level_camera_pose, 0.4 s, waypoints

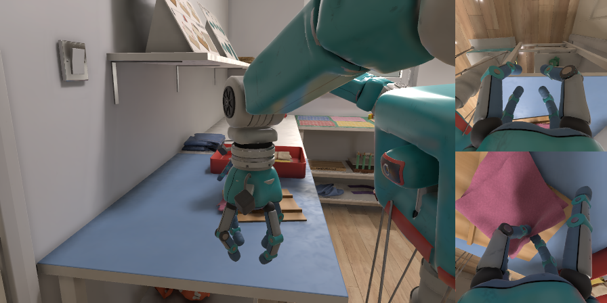R 59 313 884, -1 100 -1, 22 1 97, 0, tips 0 -9 121, 84 0 119, 0 5 119, -76 0 122. L 36 251 421, 1 100 -1, -82 0 -57, 43, tips 0 29 123, 28 0 123, 0 -28 123, -28 0 123. Base. Camera 371, 0 24 97, 100 0 0
R515578471499600499522501597000t500500500i500500500m500500500r500500500 L509563355501600499418500443043t500500500i500500500m500500500r500500500 B500500500

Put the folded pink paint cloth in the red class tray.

R512576511499600500517500598000t500516489i500500499m500479484 L509563355501600499418500443044t500501500m500499500
